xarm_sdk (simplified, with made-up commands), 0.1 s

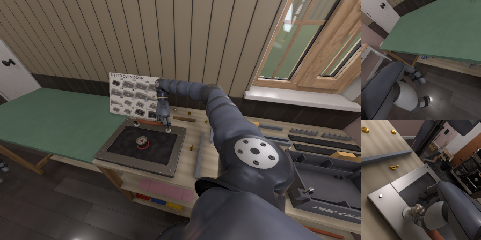R 497 -424 99, -1 0 -100, -71 70 0, 21, tips 15 28 125, 24 65 125, 6 64 126, -10 40 66, -21 39 60. L 738 207 153, 0 0 -100, -97 22 0, 29, tips 15 -24 125, 24 -69 125, 6 -69 126, -10 -40 66, -21 -39 60. Base. Head -51 42. Camera 103 -65 599, 47 -57 -67, -77 -63 0
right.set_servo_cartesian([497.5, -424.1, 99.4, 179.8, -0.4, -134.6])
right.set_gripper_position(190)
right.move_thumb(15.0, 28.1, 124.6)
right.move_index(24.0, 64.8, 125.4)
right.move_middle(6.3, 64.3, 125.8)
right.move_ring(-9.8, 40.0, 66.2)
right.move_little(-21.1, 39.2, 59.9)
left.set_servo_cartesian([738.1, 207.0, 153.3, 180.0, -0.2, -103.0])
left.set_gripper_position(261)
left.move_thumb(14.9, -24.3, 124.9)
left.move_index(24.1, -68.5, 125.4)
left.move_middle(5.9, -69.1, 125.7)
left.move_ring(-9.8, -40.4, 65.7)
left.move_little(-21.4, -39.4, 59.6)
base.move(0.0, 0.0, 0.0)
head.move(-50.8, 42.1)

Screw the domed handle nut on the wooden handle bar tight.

right.set_servo_cartesian([497.7, -424.4, 99.2, 179.8, -0.4, -134.6])
right.set_gripper_position(46)
right.move_thumb(16.0, 43.2, 120.7)
right.move_index(23.1, 58.5, 123.4)
right.move_middle(6.3, 56.5, 122.7)
right.move_ring(-9.8, 40.0, 64.2)
right.move_little(-21.1, 39.2, 57.9)
left.set_servo_cartesian([738.3, 207.0, 153.1, 179.9, -0.2, -103.0])
left.set_gripper_position(262)
left.move_thumb(15.0, -24.0, 124.9)
left.move_ring(-9.8, -39.8, 64.9)
left.move_little(-21.1, -38.9, 59.3)
